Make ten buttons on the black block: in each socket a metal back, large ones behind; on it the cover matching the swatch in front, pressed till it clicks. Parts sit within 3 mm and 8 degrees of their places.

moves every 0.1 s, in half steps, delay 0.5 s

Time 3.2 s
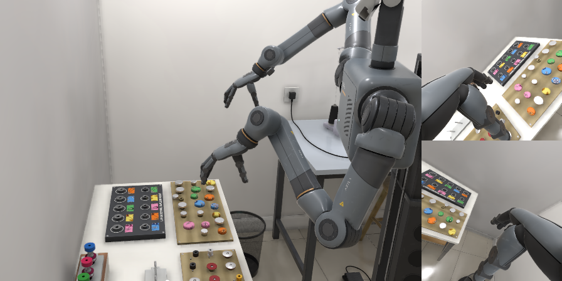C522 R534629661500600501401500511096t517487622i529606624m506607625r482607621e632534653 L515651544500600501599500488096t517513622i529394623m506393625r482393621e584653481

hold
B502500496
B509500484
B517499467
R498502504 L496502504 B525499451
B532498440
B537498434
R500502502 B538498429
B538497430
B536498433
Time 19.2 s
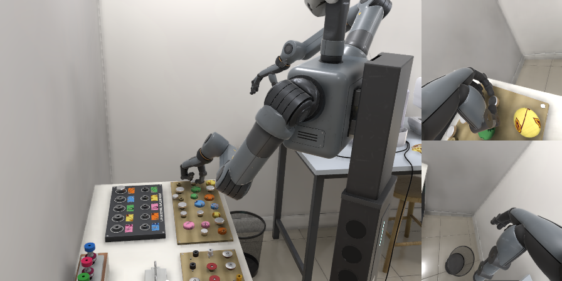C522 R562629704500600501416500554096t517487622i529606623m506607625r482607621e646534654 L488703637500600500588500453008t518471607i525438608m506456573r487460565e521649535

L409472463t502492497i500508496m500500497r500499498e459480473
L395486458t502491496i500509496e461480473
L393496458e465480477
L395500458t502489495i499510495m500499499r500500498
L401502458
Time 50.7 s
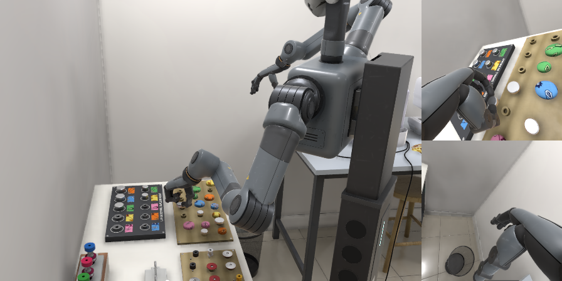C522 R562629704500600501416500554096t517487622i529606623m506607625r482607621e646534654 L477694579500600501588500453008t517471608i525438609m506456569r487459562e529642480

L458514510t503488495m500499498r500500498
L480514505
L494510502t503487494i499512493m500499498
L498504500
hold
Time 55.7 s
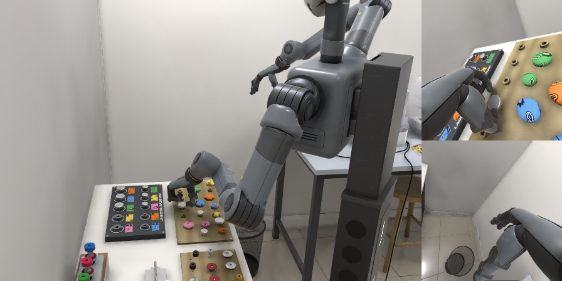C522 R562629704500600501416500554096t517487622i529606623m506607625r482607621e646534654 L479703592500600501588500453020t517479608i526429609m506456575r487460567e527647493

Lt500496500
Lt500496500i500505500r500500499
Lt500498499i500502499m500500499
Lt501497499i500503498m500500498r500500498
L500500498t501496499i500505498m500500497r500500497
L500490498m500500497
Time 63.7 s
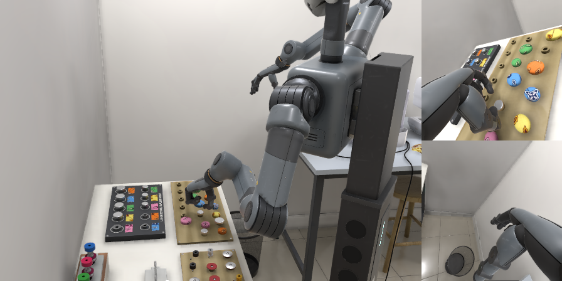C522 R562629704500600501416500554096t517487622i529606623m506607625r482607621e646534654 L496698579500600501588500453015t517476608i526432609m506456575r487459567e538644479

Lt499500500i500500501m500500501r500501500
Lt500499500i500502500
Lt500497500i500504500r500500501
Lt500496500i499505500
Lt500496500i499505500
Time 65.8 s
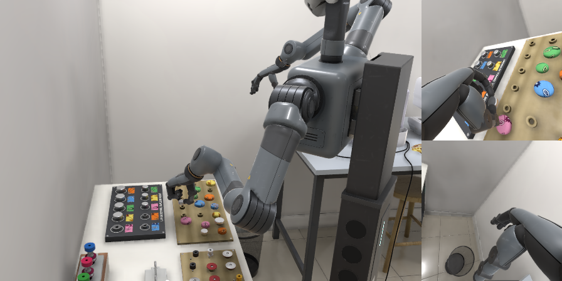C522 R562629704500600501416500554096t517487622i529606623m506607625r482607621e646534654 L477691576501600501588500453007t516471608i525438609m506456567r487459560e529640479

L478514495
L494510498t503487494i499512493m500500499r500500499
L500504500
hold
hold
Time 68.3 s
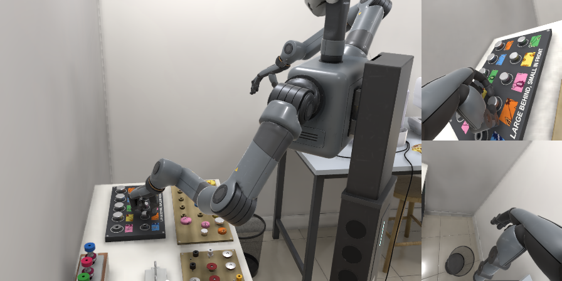C522 R562629704500600501416500553096t517487622i529606623m506607625r482607621e646534654 L449700571500600501588500453008t516471608i525438609m506455564r486458557e519638484

Lm500501505r500501505
L500498500t501501500i500497500m500501507r500501505
L500490500t501506500i501493499m500500507r500501506
L502480498m500500505r500501505
L516466499m500500503r500501504
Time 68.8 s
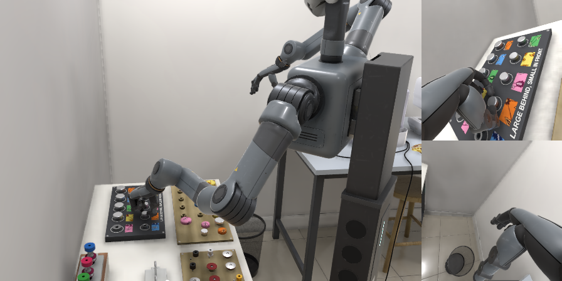C522 R562629704500600501416500554096t517487622i529606623m506607625r482607621e646534654 L449701572500600501588500453012t516474608i526435610m506455564r487458557e519638484

L534458497i500499500m500500502
L562466496r500500501
L586480493e535496465
L600492494e545500466
L602498494e551502470
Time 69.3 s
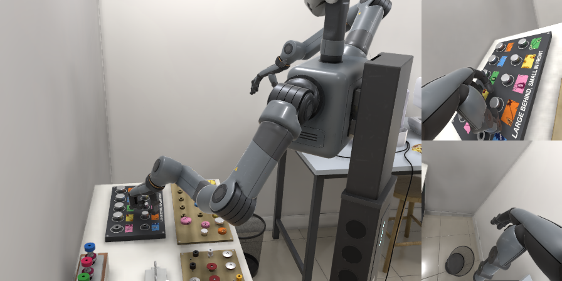C522 R562629704500600501416500554096t517487622i529606623m506607625r482607621e646534654 L450698571500600501588500453021t517479608i526428609m506456573r487460565e518637483

L602502494e553504474
L602502494
L602502494
L602500494
L598504494
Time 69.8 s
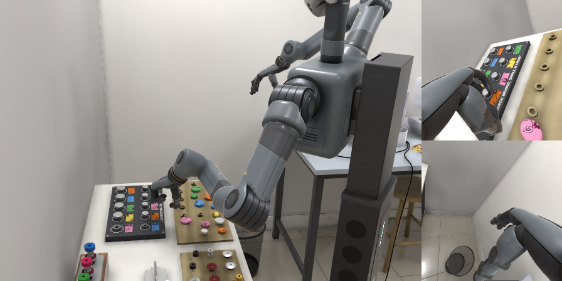C522 R562629704500600501416500554096t517487622i529606623m506607625r482607621e646534654 L470691570500600501588500453021t517480608i526427609m506456575r487460566e526636475

L590510495e549496486
L572518497e536496489
L552524496
L530524497
L514520499
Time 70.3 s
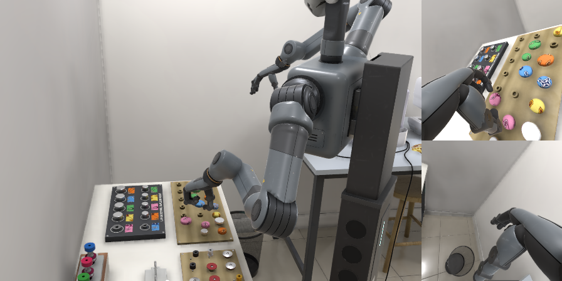C522 R562629704500600501416500554096t517487622i529606623m506607625r482607621e646534654 L497691568500600501588501453021t517480608i526427609m506456575r487460566e541637469

L504512500
hold
hold
hold
hold
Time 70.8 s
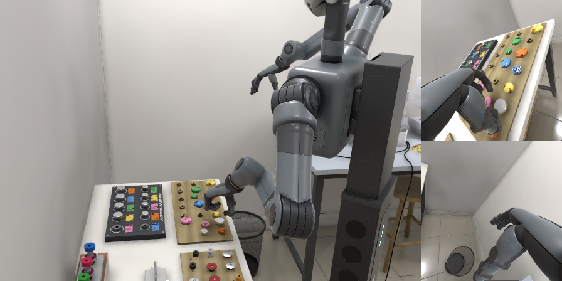C522 R562629704500600501416500554096t517487622i529606623m506607625r482607621e646534654 L512696567500600501588500453021t517480608i526427609m506456575r487460566e552637467

L498510500
L496522500
L496526500
L498524500t500498500i500502500
L500516500t501497499
L502510500t500498500
Lt500497499i500503499
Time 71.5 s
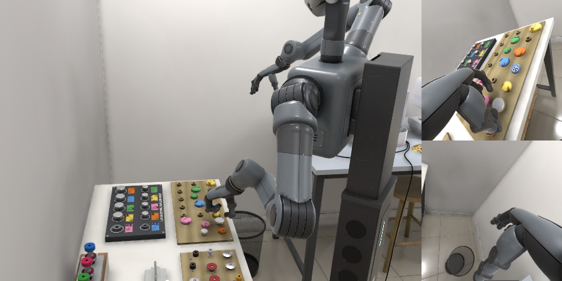C522 R562629704500600501416500554096t517487622i529606623m506607625r482607621e646534654 L512698567500600501588500453021t517480608i526427609m506456575r487460566e552637467

L500502500t500501500i500500501
Lt500498500i500503500m500500499r500500499
Lt500500501i500501501m500500501r500500501
Lt500496500i500505500
Lt500496500i500505500m500500501r500500501
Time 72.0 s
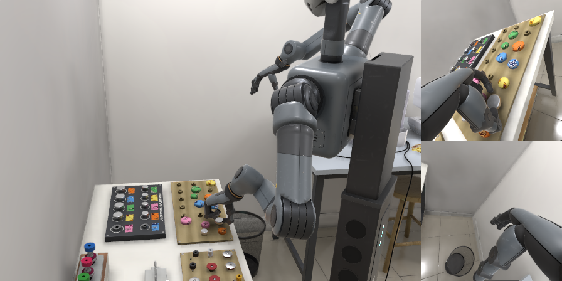C522 R562629704500600501416500554096t517487622i529606623m506607625r482607621e646534654 L512703567500600501588500453018t518478607i526429609m506456575r487460566e552638468

Lt500496500i500505500
Lt501498499i500503499m500500499r500500499
L500500500t501496498i500504497m500500497r500500497
L500490500t501494498i500506497
L498476500t501493498m500500497r500500497
L486456497i500507497m500500497r500500497
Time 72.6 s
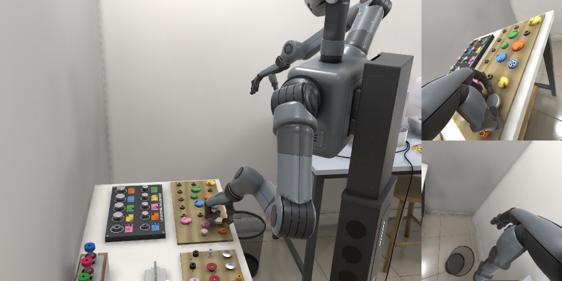C522 R562629704500600501416500554096t517487622i529606623m506607625r482607621e646534654 L512703567500600501588500453014t517476608i526434609m506456575r487460567e552638468

L466444493t501492497i500508497m500500497r500500497e470484487
L434454488
L405472483t501491497i499509497m500500497r500499498
L391488480
L389496480t501490496i499510495m500500497r500499498
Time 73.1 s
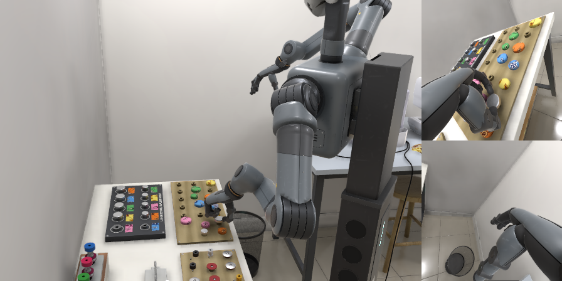C522 R562629704500600501416500554096t517487622i529606623m506607625r482607621e646534654 L512700567500600501588500453014t517475608i526434609m506456572r487460564e552637467

L389498480t502488496i499511495m500499498r500499498
L389498480e442478504
L391498480t502487495i499513494m500499498r500499498
L389498480
L389498478
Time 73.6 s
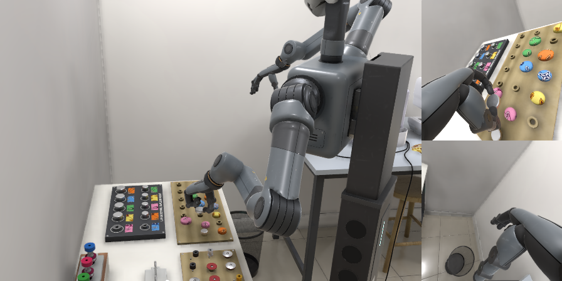C522 R562629704500600501416500554096t517487622i529606623m506607625r482607621e646534654 L490692563501600501588500453014t517475608i526434610m506456567r487459560e538632466

L391498478
L393500480
L397502480
L413506483
L432512488
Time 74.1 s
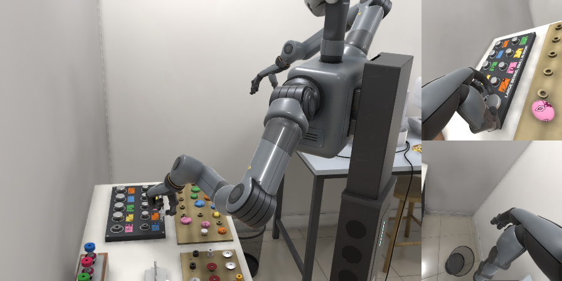C522 R562629704500600501416500554096t517487622i529606623m506607625r482607621e646534654 L463691558501600501588500453014t516475608i526434610m506455565r487458557e526628467

L458516492
L480514495
L494510498
hold
hold
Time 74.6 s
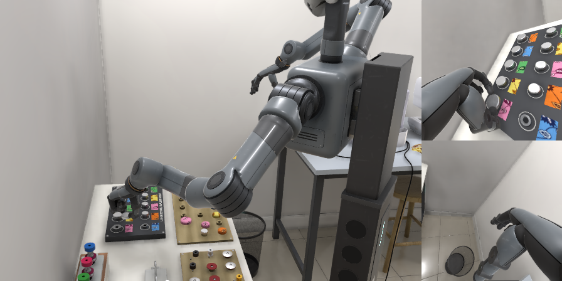C522 R562629704500600501416500554096t517487622i529606623m506607625r482607621e646534654 L435692553501600501588500453014t516475608i526434610m506455564r486458557e514625474

hold
L500508500
L500518500
L500520500
L500518500
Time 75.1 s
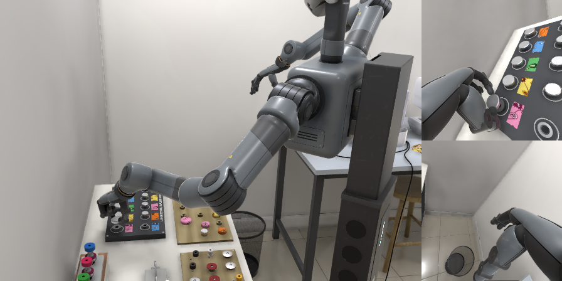C522 R562629704500600501416500554096t517487622i529606623m506607625r482607621e646534654 L429695552500600501588500453014t516475608i526434610m506455564r486458557e511626477

L500518500
L500516500t504487495m500500499r500500499
hold
hold
hold
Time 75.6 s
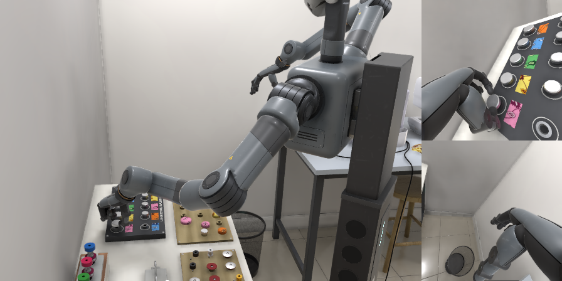C522 R562629704500600501416500554096t517487622i529606623m506607625r482607621e646534654 L429698552500600501588500453014t516475608i526434610m506455564r486458557e512627478

Lt502490496i499510495
L502502500t501496499i500503499
L502500500t500501500i500499500
Lt500502500
Lt500503500i500498500
Lt500503500i500497500
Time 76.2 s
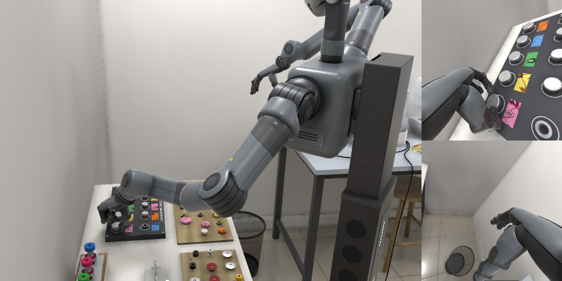C522 R562629704500600501416500554096t517487622i529606623m506607625r482607621e646534654 L429700552500600501588500453014t517475608i526434610m506455563r486458556e512629479

Li500495500m500501503r500501503
Li500497500m500501507r500501505
Lm500502507r500500506
L500498500t500499499i500500499m500500506r500501506
L500488500m500500505r500501505
L502476498t500497500i500503500m500499504r500501504
L520464499t501497499i500503499m500500502e503478476
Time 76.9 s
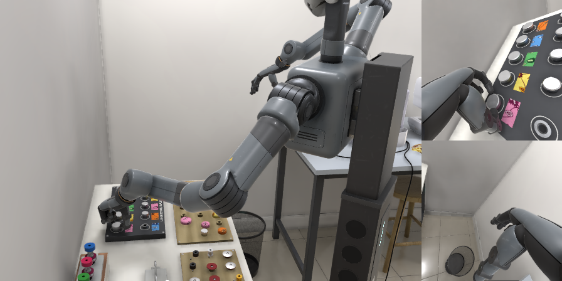C522 R562629704500600501416500554096t517487622i529606623m506607625r482607621e646534654 L429700552500600501588500453020t517479608i526429610m506456565r487458558e512629479

L544458500t500499500i500502500m500500501
L574466499t500498499i500503499
L600484498t500494499i499506498m500500497r500500497
L610494498t500501500i500501500m500499500r500501500
L610500498t500501501i500498501m500500501r500500501
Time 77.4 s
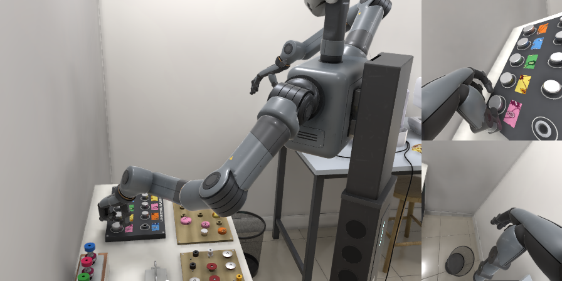C522 R562629704500600501416500554096t517487622i529606623m506607625r482607621e646534654 L430697552500600501588500453017t517477608i526430609m506456574r487460566e512627478

L610502498
L610502498
L610500500e561498474
L610502500e561496476
L608504498
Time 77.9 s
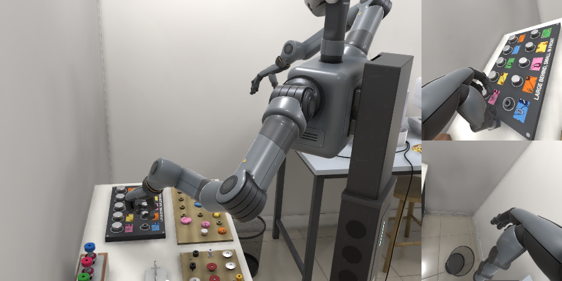C522 R562629704500600501416500554096t517487622i529606623m506607625r482607621e646534654 L456691551500600501588501453013t517475607i526434608m506456574r487460566e525624465

L602508498
L584516499
L562524498
L536526499
L516522501
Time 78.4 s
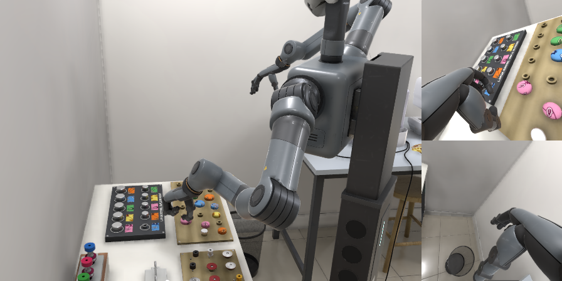C522 R562629704500600501416500554096t517487622i529606623m506607625r482607621e646534654 L482691551500600501588501453014t517475608i526432609m506456575r487460567e539624459

L504514500
hold
hold
hold
L500510500
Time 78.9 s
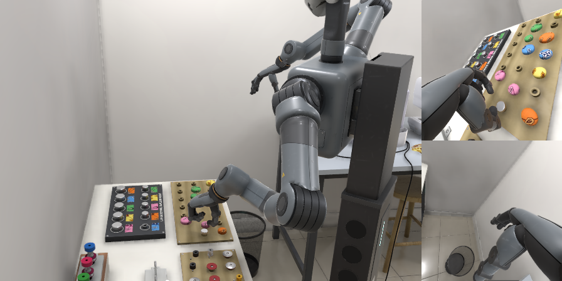C522 R562629704500600501416500554096t517487622i529606623m506607625r482607621e646534654 L500696551500600501588500453014t517475608i526432609m506456575r487460567e554625457

L500522498
L500526498
L500524500e496506504
L500518500t500497499i500503499m500500499r500500499e494504504
L498510500t500498500i500501500m500499500r500500499e498502502
L498504500t501496499i500504499m500500499e500502502
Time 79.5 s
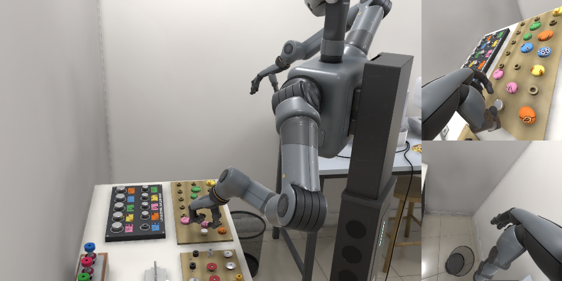C522 R562629704500600501416500554096t517487622i529606623m506607625r482607621e646534654 L500698551500600501588500453014t517475608i526432609m506456575r487460567e554626458

Lt500500501i500500501m500500501r500500501e500502500
Lt500501500r500500501
Lt500497500i500504500
Lt500496500
Li500505500
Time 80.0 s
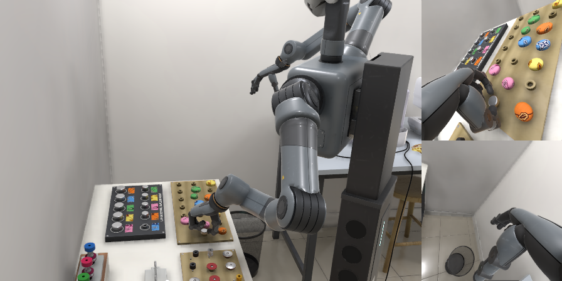C522 R562629704500600501416500554096t517487622i529606623m506607625r482607621e646534654 L500703550500600501588500453012t517473607i526434608m506456575r487460566e554628459

Lt500501500i500501500
Lt501497498i500504498m500500498r500500498
Lt501492496i499508495m500500497r500500497
Lt501489495i499510494
Li499510495m500500497r500500497
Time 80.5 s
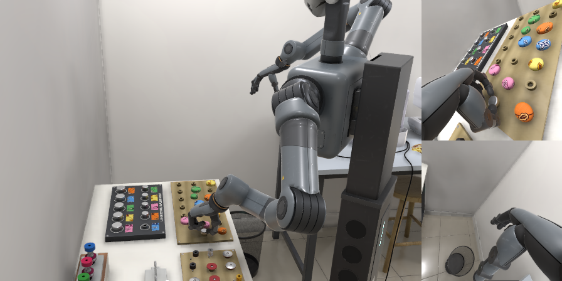C522 R562629704500600501416500554096t517487622i529606623m506607625r482607621e646534654 L500703550500600501588500453008t517471608i525437609m506456575r487460567e554628459

L502494500t502488495i499511494m500500497r500500497
L502482500m500500497r500500497
L492466502m500500497r500500497
L476446503
L448446504m500500497r500499497
L416462507
